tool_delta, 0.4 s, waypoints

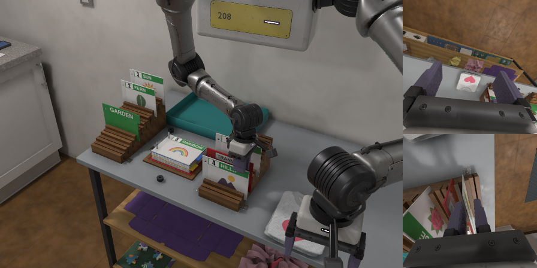R 125 784 944, -4 100 -9, -52 -10 -85, 18. L 206 556 434, 0 100 0, -92 0 40, 94. Base. Camera 943, 0 57 82, 100 0 0

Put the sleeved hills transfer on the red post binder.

R513496525511499499500 L500500500 B500500500
